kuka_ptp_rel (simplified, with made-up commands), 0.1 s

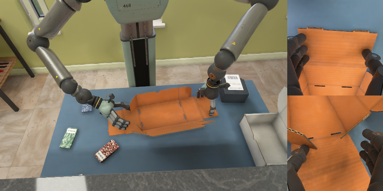R joints 12 56 -47 102 -26 12 109, 469 -136 47, 35 82 -46, 94 -27 22, 99, tips 0 -60 144, 23 57 147, 0 57 147, -23 57 147. L joints 86 49 -121 104 -58 -10 -36, 448 285 19, -1 1 -100, 100 1 -1, 105, tips 0 62 145, 23 -60 146, 0 -60 147, -23 -60 146. Torso joints 802. Base. Camera 1023 -93 858, -64 5 -77, 15 99 -6

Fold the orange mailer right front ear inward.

R: PTP_REL {A1 0.82, A2 -1.56, A3 -0.33, A4 -0.12, A5 -0.45, A6 -1.49, A7 0.08}
R: GRIP(97.8)
L: GRIP(90.0)
